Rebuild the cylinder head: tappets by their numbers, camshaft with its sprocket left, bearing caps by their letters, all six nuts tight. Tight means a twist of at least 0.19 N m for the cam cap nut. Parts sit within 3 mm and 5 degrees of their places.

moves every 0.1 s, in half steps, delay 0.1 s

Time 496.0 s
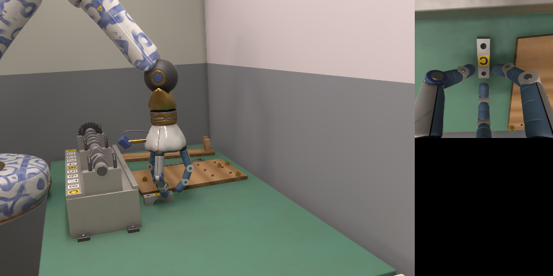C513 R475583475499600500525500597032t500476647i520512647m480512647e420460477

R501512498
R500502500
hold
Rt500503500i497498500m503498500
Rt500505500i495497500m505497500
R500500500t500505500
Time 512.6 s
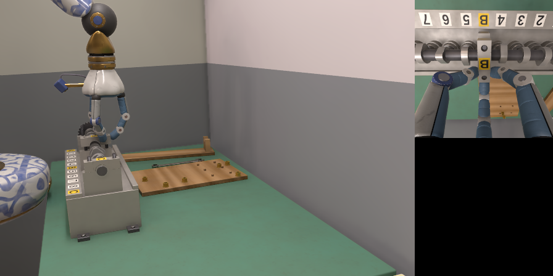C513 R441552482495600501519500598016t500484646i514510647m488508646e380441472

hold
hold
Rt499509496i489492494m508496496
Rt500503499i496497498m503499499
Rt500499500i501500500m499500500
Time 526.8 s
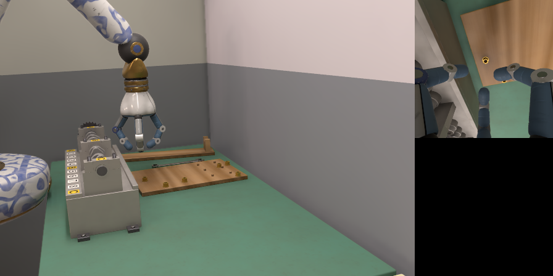C513 R457568506499600500590501456036t500468635i520512633m481511633e403450484

R503552499500562500500t500505499
R501552498501550498500t500505500
R500546500501528498500t500506500
R500532500500510500500t500503499i497498498m503498498
Rt500506496i491494494m509494494
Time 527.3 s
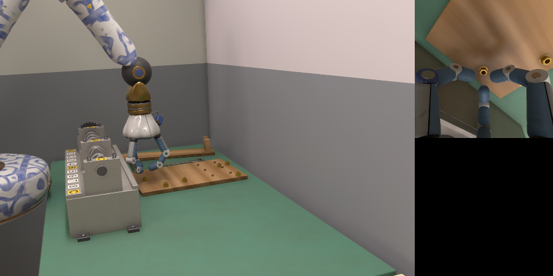C513 R458582505499600500560500420024t500478633i516510633m484510633e410455490

Rt500501499i499499499m501499499
Rt500504499i496498498m504498498
R500500500t500500502i505503503m495503503
R500504500
R498512499
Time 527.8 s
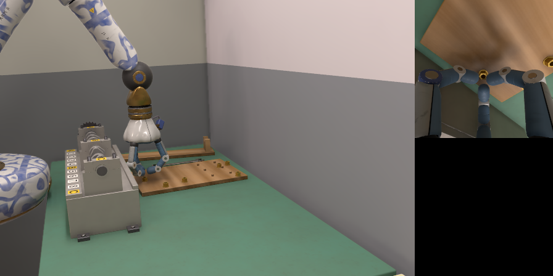C513 R458584505499600500559500419013t500483631i512507630m488507630e411456490

R498518499
R499518502500498500500
R499512502t500505500i496498500m504498500
R500504500
Rt500505500i496498500m504498500
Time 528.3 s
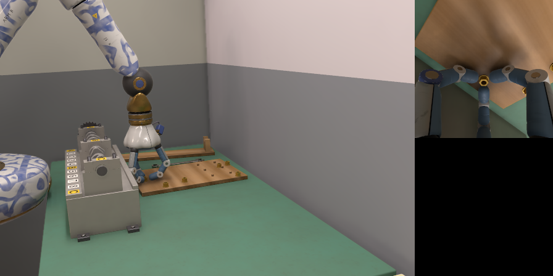C513 R457588505499600500560500420019t500483632i515509632m485509632e414458491

Rt500504500i496497500m504497500
Rt500504500i496497500m504497500
Rt500500499i499499499m501499499
Rt500502498i497498497m504498497
Rt500504496i494497494m506496494
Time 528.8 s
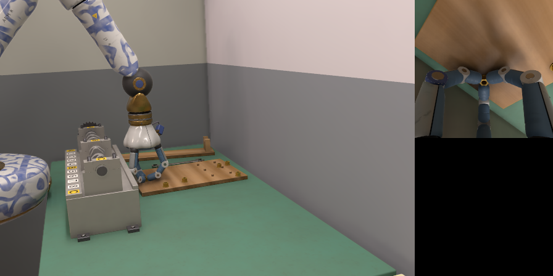C513 R457588505499600500560500420010t500487633i511506633m489507633e414458491

hold
Ri494497496
R500490500500498500500
R498474499500496500500m506496496
R499460497500482500500
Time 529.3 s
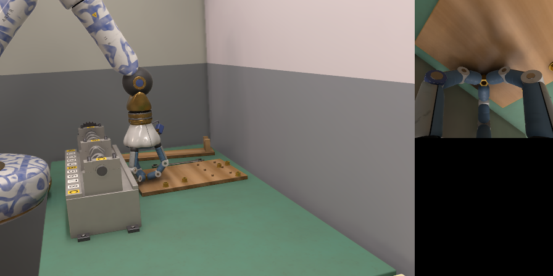C513 R457586505499600500561500420010t500487632i511506632m489507632e413458491

R497452497500458500500
R497452497500442500500
R497456497500436500500
R496462494500436500500
R494462494500434500500
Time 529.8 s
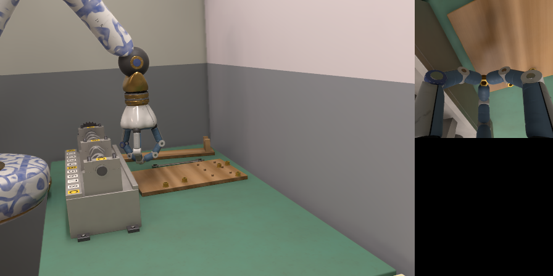C513 R457574504500600500590500456010t500487632i511506632m489507633e406452485

R492462493499434502500
R493464491499434502500
R493464491500434500500
R490464488500436500500
R488466487499436502500
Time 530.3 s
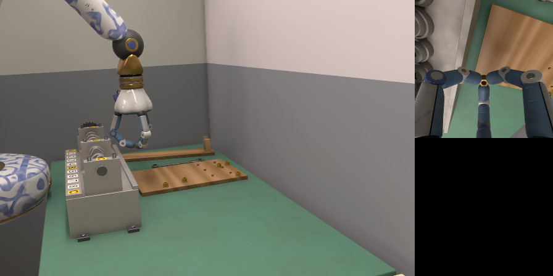C513 R454564502500600500599500517010t500487632i511506632m489507633e400447479

R488468487499434502500
R485470484500434500500
R481470482500434500500
R481470481499434502500
R481474481499434502500
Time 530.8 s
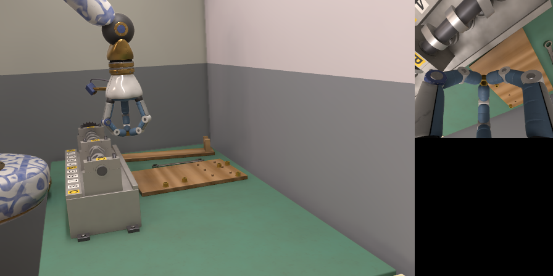C513 R450555498500600500569500572010t500487632i511506632m489507633e391444474

R480476480500436500500
R480474480500436500500
R478476477499434502500
R478478477499434502500
R478478477500434500500
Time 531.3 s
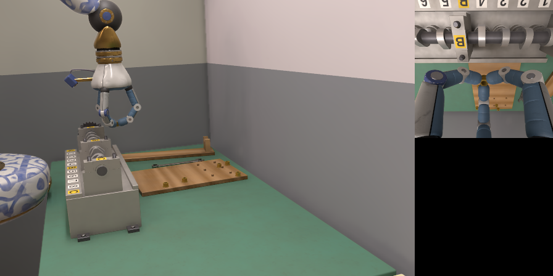C513 R444548492499600500514500599010t500487632i511506632m489507633e381441472

R477480477500434500500
R475484474500434500500
R475488474499434502500
R473492473499434502500
R473498473500434500500
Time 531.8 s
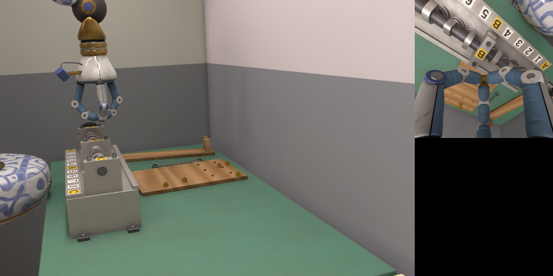C513 R437544486499600500453499588010t500487632i511506632m489507633e370440472

R473506473500438500500
R472520473498442499500
R478530477498458499500
R488534487500480500500
R496526494
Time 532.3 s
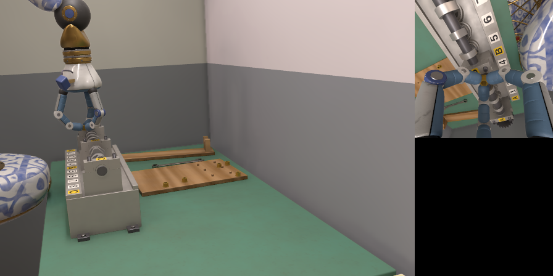C513 R430549479499600500417499556010t500487632i511506632m489507633e364439471

R498512499
hold
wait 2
R501502498
R501504498
R500506500
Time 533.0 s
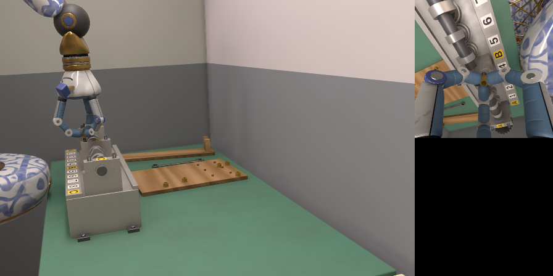C513 R430552479499600500417499556010t500487632i511506632m489507633e366439471

R500506500500498500500
R500506500
R500504500
R500502500
hold
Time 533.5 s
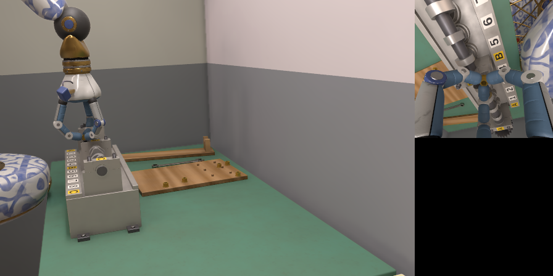C513 R430553479499600500416499555010t500487632i511506632m489507633e367440471

hold
hold
R500498500500516500500
R500500500500534500500
R500500500500564500500
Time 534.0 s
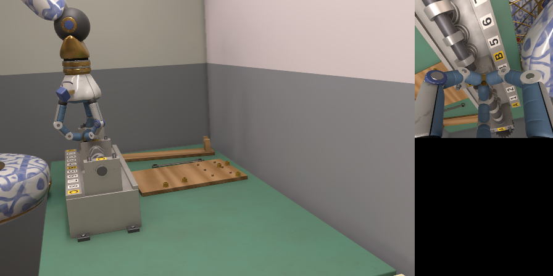C513 R430553479499600500419499559008t500488632i511506632m490506632e367440471

R500498500500590500500
R500498500500602500500
R500500500499606502500
R500500500499604502500
R500498500500604500500
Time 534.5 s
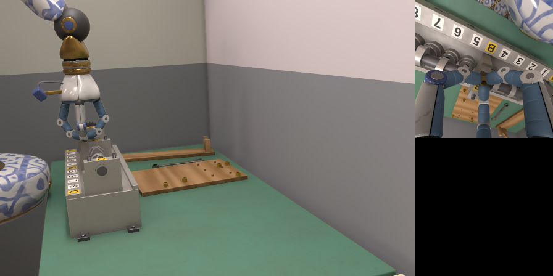C513 R429554479499600500487500599008t500488632i511506632m490506632e368440471

R500498500500606500500
R500500500500606500500
R500500500500604500500
R500498500500602500500
R500498500500604500500
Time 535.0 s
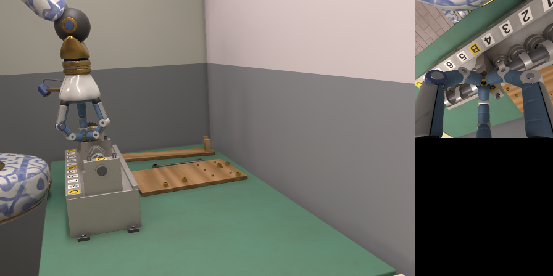C513 R429554479499600500576501565008t500488632i511506632m490506632e368440472

R500500500500604500500
R500500500500604500500
R500498500500604500500
R500498500500606500500
R500500500500606500500
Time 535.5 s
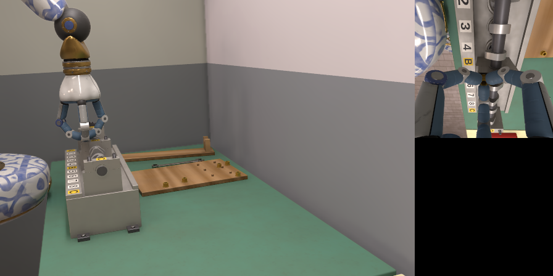C513 R429554479499600500596501472008t500488632i511506632m490506632e367440472

R500500500500604500500
R500498500500604500500
R500498500500604500500
R500500500500604500500
R500500500500604500500
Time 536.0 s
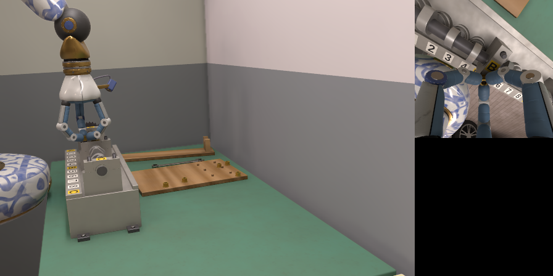C513 R429554479499600500529501404008t500488632i511506632m490506632e367440472

R500498500500604500500
R500500500498604499500e497502509
R500500500498604499500
R500498500500606500500
R501498498500598500500t500503499i496499498m503497498
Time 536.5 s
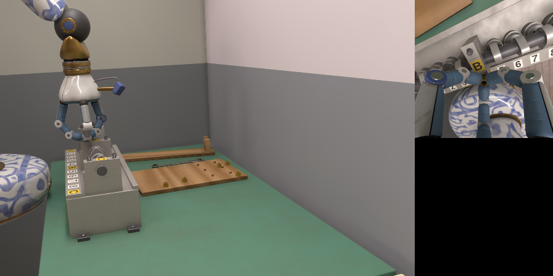C513 R429554479499600500436499423008t500488632i511506632m490506632e367440474

R500500500500566500500t500501499i498499499m501499499
R500500500500528500500t500499500i501500500m500500499
R500500500500496500500i501500500m499501500
R500500500500470500500t500498500i502501500m498501500
R500500500500438500500t500497500i502502500m498501500
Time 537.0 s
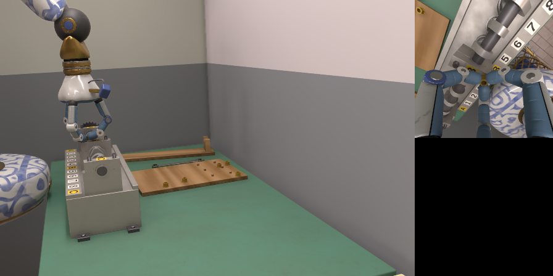C513 R430554479499600500408499461010t500487632i512506632m489507632e367440474

R500500500500410500500
R500500500500398500500
R500500500500398500500i501501500m499501500
R500500500500398500500t500499500
R500498500500396500500
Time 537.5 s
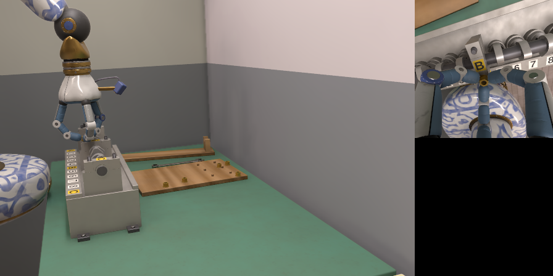C513 R430554479499600500463499407016t500484632i514508632m487508632e367440473

R501498498500396500500
R500500500500398500500
R500500500500398500500m499500500
R500500500500398500500
R500500500500398500500
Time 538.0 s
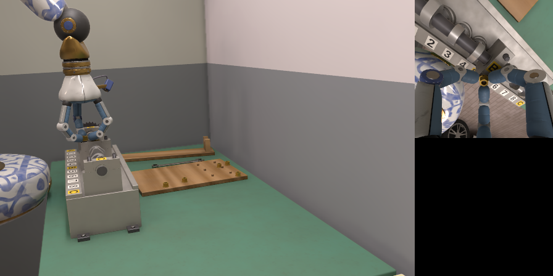C513 R430554479500600500556500417017t500483632i514508632m486508632e367440473

R501500498500398500500
R500500500500396500500
R500500500499396502500
R500500500499398502500
R500500500500398500500
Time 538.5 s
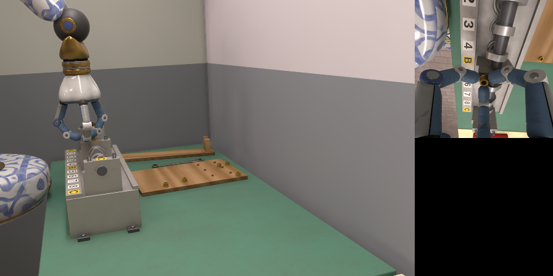C513 R429554479499600500600501501018t500483632i514508632m485508632e367440472

R500500500500398500500
R500498500500398500500
R502498501500398500500
R500500500500398500500
R500500500500398500500
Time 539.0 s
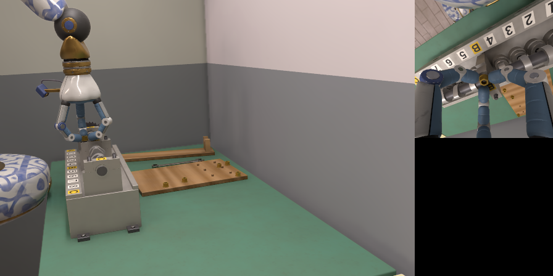C513 R430554479499600500556500583018t500483632i514508632m485508632e367440471

R500500500500398500500
R500500500500398500500
R500500500500398500500
R500500500500396500500
R500500500500402500500t500502500i498499500m502499500
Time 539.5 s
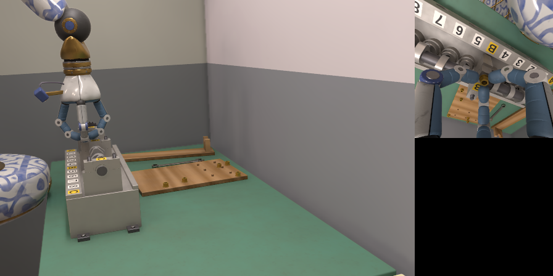C513 R430554479499600500462499593018t500483632i514508632m485508632e368440471

R500498500500426500500t500505500i496498500m504498500
R500498500500454500500
R500500500500480500500t500504500i496498500m504498500
R500500500500494500500t500499500i501500500m504498500
Rt500500499i499499499m501499499
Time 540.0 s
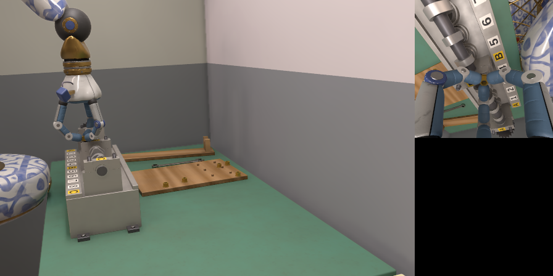C513 R430554479499600500417499556010t500488632i511507633m489507632e368440471

Rt500502498i496497497m503498497
R501500498500504500500i495497497m503498497
R501500498500516500500t500503499
R500500500500532500500m504498497
R500500500500562500500i495497497m505497497
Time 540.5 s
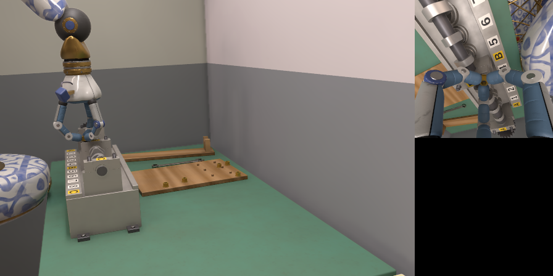C513 R429554479499600500420499560010t500488632i511507632m489507632e368440471

R500500500498590499500m504497497
R500500500498600499500m505497497
R500500500500602500500t500503498i494497496m505497496
R501500498500604500500i493497496m506496496
R501500498500604500500t500504498
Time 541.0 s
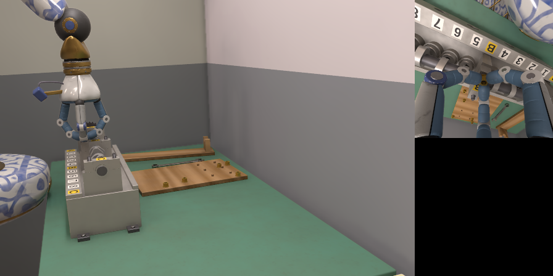C513 R429554479499600500487500599009t500488632i511506632m490506632e368440471

R500500500500604500500
R500500500500604500500t500503498
R500500500500604500500
R500500500500602500500
R500500500500604500500
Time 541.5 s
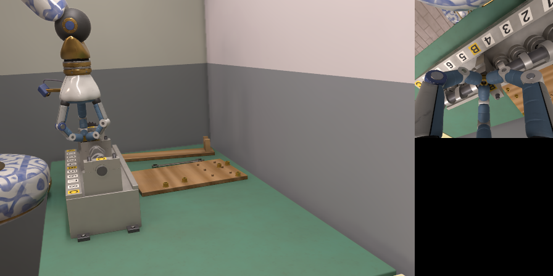C513 R429554479499600500576501565009t500488632i511506633m490506632e368440471

R500500500500604500500e498500510
R500500500500602500500
R500500500500602500500
R500500500500604500500
R500498500500604500500
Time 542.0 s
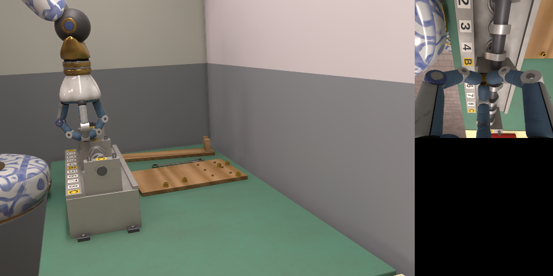C513 R430554479499600500596501473009t500488632i511506633m490506632e368440472

R500498500500604500500
R500500500500604500500
R500500500500604500500
R500498500500604500500
R500498500499604502500
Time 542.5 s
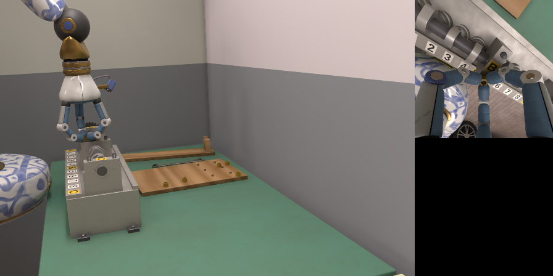C513 R430554479500600501531501405009t500488632i511506633m490506632e367440473

R500500500499604502500
R500500500500604500500
R500498500500602500500
R500498500500602500500
R500500500500598500500i495498496m504498497
